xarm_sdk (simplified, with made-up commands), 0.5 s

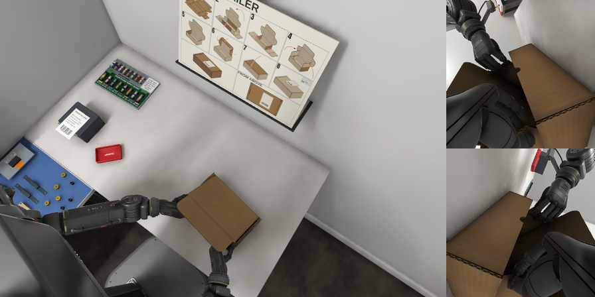R 391 -124 96, 93 0 -36, 4 99 11, 0, tips 14 28 104, 17 37 104, 3 39 103, -11 39 102, -22 40 91. L 389 73 95, 93 0 -36, -4 99 -11, 19, tips 12 -23 104, 18 -54 106, 3 -54 105, -10 -55 102, -24 -57 92. Base. Camera 321 -158 1112, 26 27 -93, 72 -70 0
right.set_servo_cartesian([390.5, -123.9, 96.3, 163.2, 68.0, 162.0])
right.set_gripper_position(0)
right.move_thumb(13.5, 27.9, 103.6)
right.move_index(17.5, 37.2, 103.7)
right.move_middle(3.4, 39.1, 103.2)
right.move_ring(-10.6, 39.5, 102.3)
right.move_little(-22.3, 40.1, 91.4)
left.set_servo_cartesian([389.5, 72.7, 95.0, -162.7, 67.9, -161.4])
left.set_gripper_position(197)
left.move_thumb(12.4, -23.1, 104.3)
left.move_index(17.9, -54.4, 105.5)
left.move_middle(3.4, -54.2, 105.1)
left.move_ring(-10.5, -55.3, 102.1)
left.move_little(-23.5, -56.6, 91.9)
base.move(0.0, 0.0, 0.0)

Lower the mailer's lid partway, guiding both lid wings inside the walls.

right.set_servo_cartesian([390.0, -124.3, 96.0, 162.8, 67.9, 161.7])
right.move_thumb(16.5, 56.9, 89.6)
right.move_index(14.4, 17.2, 91.7)
right.move_middle(4.1, 37.0, 102.2)
right.move_ring(-9.7, 36.4, 101.1)
right.move_little(-21.4, 39.8, 91.0)
left.set_servo_cartesian([358.7, 145.3, 113.6, -162.0, 68.4, -159.7])
left.set_gripper_position(193)
left.move_thumb(12.7, -23.2, 104.5)
left.move_index(17.9, -55.9, 105.5)
left.move_middle(3.4, -55.8, 105.1)
left.move_ring(-10.6, -55.5, 102.2)
left.move_little(-23.5, -58.2, 91.8)
